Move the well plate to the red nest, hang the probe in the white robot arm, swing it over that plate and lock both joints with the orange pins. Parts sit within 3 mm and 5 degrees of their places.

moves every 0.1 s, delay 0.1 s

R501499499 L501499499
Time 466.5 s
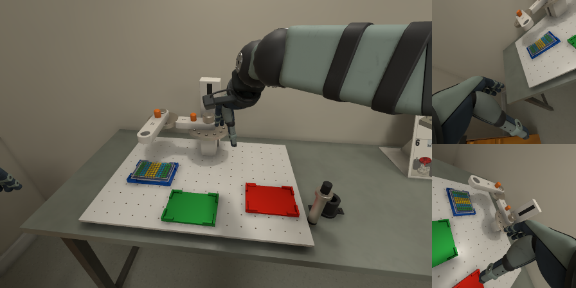C534 R505564358501600500467500594080t513490603i518589604m503589605r489590602e554510274 L409568307500600500533500406081t513510603i518411604m503411605r489410602e403521217 E481534

R501498499 L501498499
R501494499e499495501 L501494499e500494501
R501488499e499488501 L501488499e500488501
R501483499e500483502 L501483499e499483501
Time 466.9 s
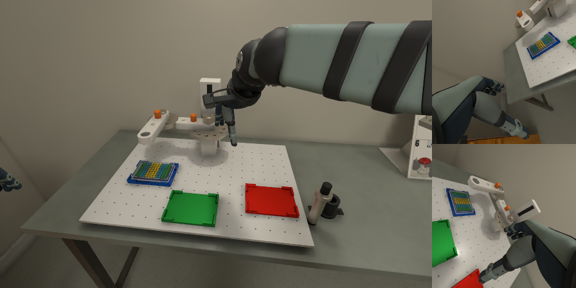C534 R505563358501600500467501594080t513490603i518589604m503589605r489590602e554510274 L409568306500600500533500406081t513510603i518411604m503411605r489410602e403522217 E481534

R501479499e499480502 L501479499e500480501
R500475499e499479501 L501475499e501478501
R500473499e498479500 L501473499e502477501
R501476499e499479501 L500476499e501478501
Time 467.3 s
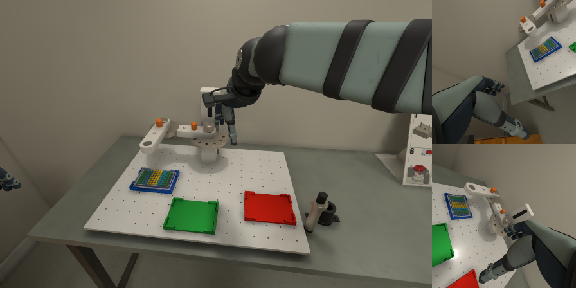C534 R505562357501600500467501594080t513490603i518589604m503589605r489590602e554511274 L409567306500600500533500406081t513510603i518411604m503411605r489410602e403522217 E481534

R501477499e499479501 L500477499e501478501
R501478499e499479501 L501477499e501479501
R501480499e499480501 L501479499e500480502
R501480499e499480501 L501479499e500480502
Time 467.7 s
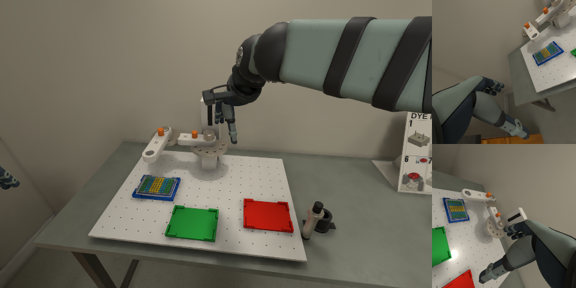C534 R505562358501600500467501594080t513490603i518589604m503589605r489590602e554511274 L409566306500600500533500406081t513510603i518411604m503411605r489410602e404522217 E481534

R501480499e499480502 L501480499e500480502
R501479499e500480502 L501480499e500479501
R501479499e499480502 L501479499e500479501
R500478499e499480501 L501478499e500479502
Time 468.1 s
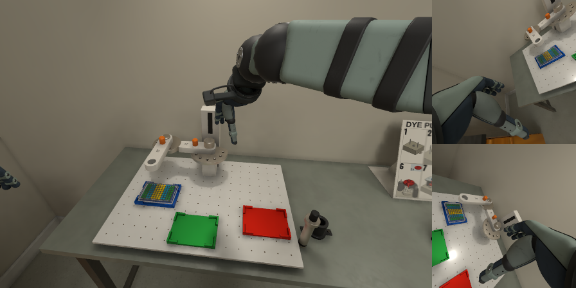C534 R506562357501600500467501594080t513490603i518589604m503589605r489590602e554511274 L409566306500600500533500406081t513510603i518411604m503411605r489410602e404522217 E481534

R501479499e499480501 L501479499e500480502
R501480499e499480502 L500480499e500480502
R501480499e499480502 L500480499e500480501
R501480499e499480502 L501480499e500480501
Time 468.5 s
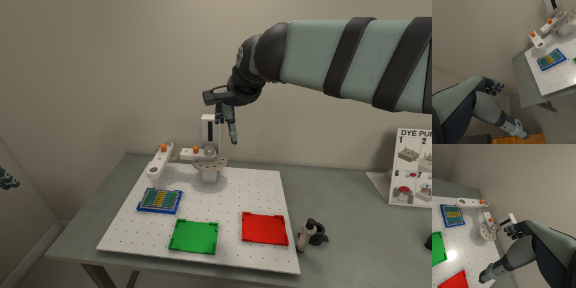C534 R505562358501600500467501594080t513490603i518589604m503589605r489590602e554511274 L409566306500600500533500406081t513510603i518411604m503411605r489410602e404522217 E481534

R501479499e499480501 L501479499e500480502
R501480499e499480501 L501479499e500480502
R501482499e500480502 L501482499e499480502
R501487499e501482503 L501487499e498483502
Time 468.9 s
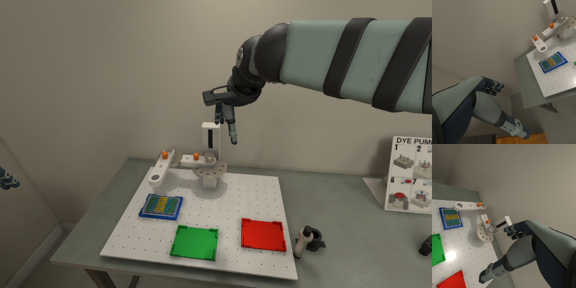C534 R505562358501600500467500594080t513490603i518589604m503589605r489590602e554511273 L409566306500600500533500406081t513510603i518411604m503411605r489410602e404522217 E481534

R501493499e500490503 L501493499e498491502
hold
hold
hold
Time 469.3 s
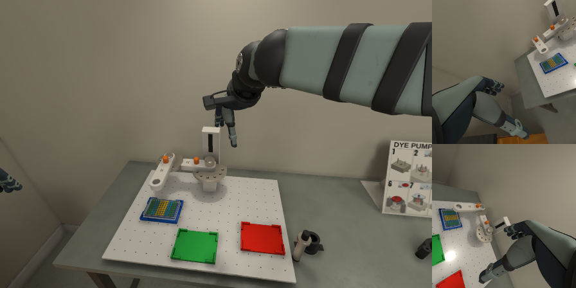C534 R506564358501600500467501594080t513490603i518589604m503589605r489590602e554510274 L409568306500600500533500406081t513510603i518411604m503411605r489410602e403521217 E481534

hold
B501500499
B506502492
B515505478
B525507461
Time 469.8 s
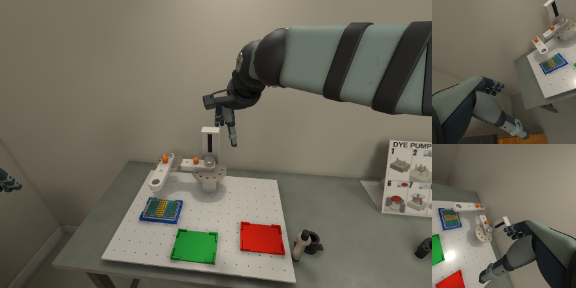C534 R505563358501600500467500594080t513490603i518589604m503589605r489590602e554510275 L409568307500600501533501406081t513510603i518411604m503411605r489410602e403521218 E481534

R498502504 B534509448
B541511438
B546512432
B547512430
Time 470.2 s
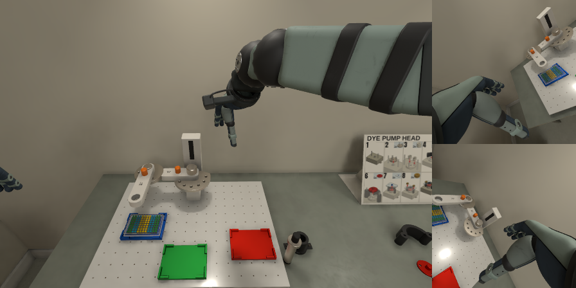C534 R505564358501600500467500594080t513490603i518589604m503589605r489590602e554510275 L409568307500600500533500406081t513510603i518411604m503411605r489410602e403521218 E481534

B545512432
B540511439
B533509449
B525506462
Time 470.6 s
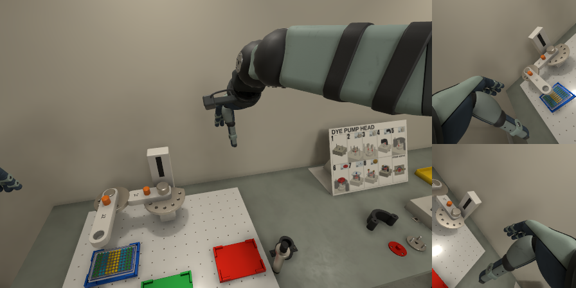C534 R506564357501600499467501594080t513490603i518589604m503589605r489590602e555509274 L410568306501600500533500406081t513510603i518411604m503411605r489410602e403521220 E481534

B515504477
hold
hold
hold
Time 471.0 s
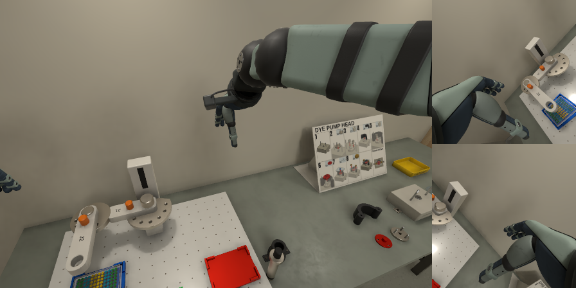C534 R506564357501600499467501594080t513490603i518589604m503589605r489590602e555509272 L410568305500600500533500406081t513510603i518411604m503411605r489410602e403521215 E481534

hold
hold
hold
hold
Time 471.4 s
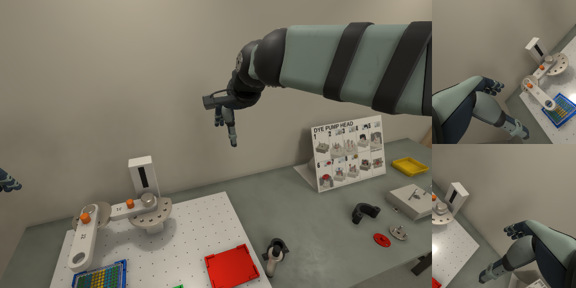C534 R505563358501600500467500594080t513490603i518589604m503589605r489590602e554510275 L409568307500600501533500406081t513510603i518411604m503411605r489410602e403521218 E481534

hold
hold
R501499498 L501499498 E504505
E518525
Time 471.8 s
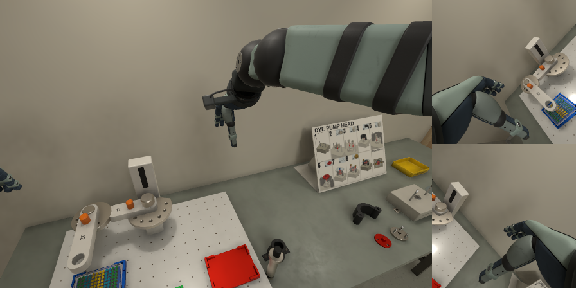C534 R505563357501600500467500594080t513490603i518589604m503589605r489590602e554510274 L409568306500600500533500406081t513510603i518411604m503411605r489410602e403521217 E481534

E536552
E549571
E548569
E532546
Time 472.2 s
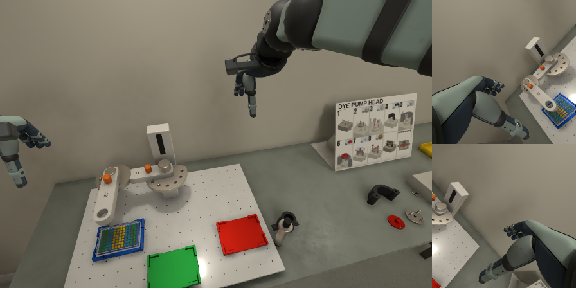C544 R521560358501600500478501598080t513490603i518589604m503589605r489590602e559506269 L419565318500600500522500402081t513510603i518411604m503411605r489410602e402518230 E488544

hold
hold
hold
hold
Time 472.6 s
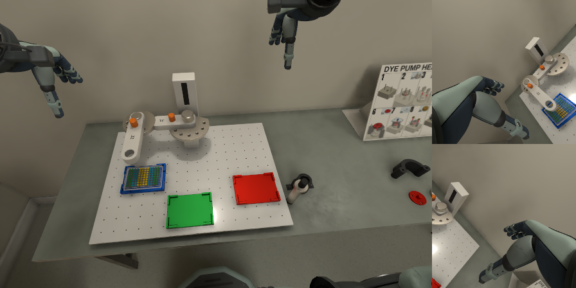C553 R534557356501600500489500599080t513490603i518589604m503589605r489590602e563504264 L429562329500600500511500401081t513510603i518411604m503411605r489410602e403515243 E494553

hold
hold
L499509498500500499500e492507504
L497520498501500498500e482517508
